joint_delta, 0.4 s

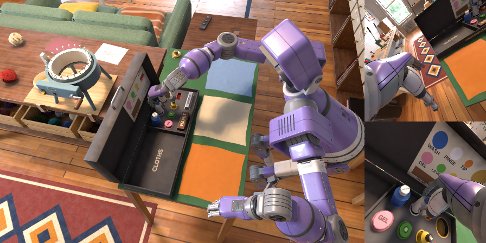R joints 130 11 -93 68 -118 72 -115, 692 7 85, 0 0 -100, 100 -6 0, 27, tips 15 26 124, 23 68 125, 6 67 125, -10 43 56. L joints -15 67 96 118 93 -97 4, 325 482 208, 0 0 -100, -100 0 0, 96, tips 15 12 123, 21 -106 124, 4 -106 125, -13 -107 122. Torso joints 270. Base. Camera 401 717 1096, 13 -53 -84, -98 -18 -4

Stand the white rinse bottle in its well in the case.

R497505498509496499506485t501516496i499493498m500492498r500499501 B500500500
